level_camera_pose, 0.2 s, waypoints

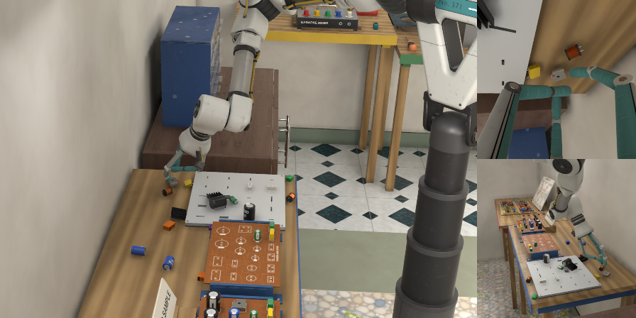R -145 994 1850, -32 84 44, -89 -43 17, 39, tips 0 19 187, 25 14 200, -25 15 199. Base. Camera 1033, 1 45 89, 100 -2 0
R464748712468584544411457517039t500500500i500500500m500500500 B500500500

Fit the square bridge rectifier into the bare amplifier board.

R461751715466581548436443551039
